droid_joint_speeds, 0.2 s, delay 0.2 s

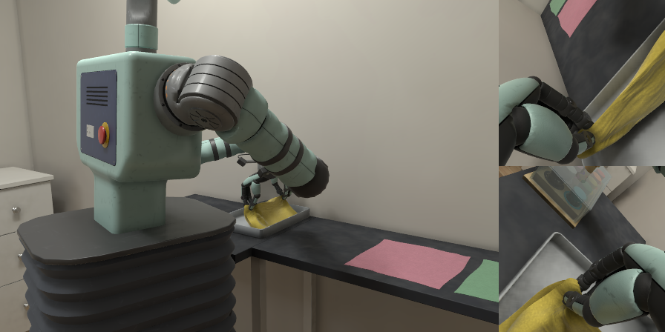R joints 58 4 -54 74 91 -80 -16, 395 155 70, 0 0 -100, -22 98 0, 0, tips 19 41 101, 17 51 105, 4 33 102. L joints 37 36 -20 84 90 -84 -25, 544 203 71, 13 4 -99, -37 93 -1, 0, tips 11 -40 101, 18 -47 106, 3 -45 105. Torso joints 284. Base. Camera -338 -905 429, 56 81 -18, 82 -57 -2

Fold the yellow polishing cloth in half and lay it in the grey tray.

[0.01, -0.23, -0.04, -0.33, -0.12, 0.16, -0.15, 1.00, 0.000, 0.000, 0.000, 0.000, 0.000, 0.000, 0.000, 0.000, 0.000, -0.12, 0.04, 0.07, -0.08, 0.05, 0.07, -0.23, 1.00, 0.000, 0.000, 0.000, 0.000, 0.000, 0.000, 0.000, 0.000, 0.000, 0.000, 0.000, 0.000, 0.00]
